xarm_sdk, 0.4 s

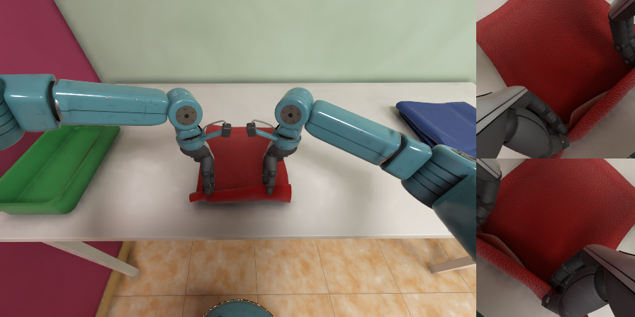R 434 -83 854, -71 9 -70, 70 0 -71, 3, tips 16 39 123, 21 57 124, 4 58 124. L 433 79 854, -70 -9 -70, -71 0 71, 1, tips 16 -40 124, 21 -56 125, 5 -56 124. Base. Head 0 50. Camera 172 0 1292, 64 0 -77, 0 -100 0
right.set_servo_cartesian([433.9, -83.1, 853.5, -134.6, -3.6, 86.7])
right.set_gripper_position(31)
right.move_thumb(15.9, 39.2, 123.5)
right.move_index(21.5, 57.0, 124.4)
right.move_middle(4.4, 58.3, 124.4)
left.set_servo_cartesian([432.6, 78.8, 853.7, 134.8, -3.6, -86.3])
left.set_gripper_position(7)
left.move_thumb(16.0, -40.2, 123.5)
left.move_index(21.1, -55.7, 124.9)
left.move_middle(4.6, -56.2, 123.6)
base.move(0.0, 0.0, 0.0)
head.move(-0.1, 50.0)

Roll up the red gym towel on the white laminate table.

right.set_servo_cartesian([446.2, -82.9, 840.1, -135.6, -3.3, 86.2])
right.set_gripper_position(0)
right.move_thumb(16.8, 52.1, 118.5)
right.move_index(20.8, 49.4, 121.5)
right.move_middle(4.5, 54.4, 122.7)
left.set_servo_cartesian([445.4, 79.4, 840.8, 135.3, -3.6, -86.4])
left.set_gripper_position(0)
left.move_thumb(17.1, -53.4, 118.4)
left.move_index(20.7, -48.1, 121.7)
left.move_middle(3.9, -54.3, 122.7)
base.move(0.1, 0.0, 0.0)
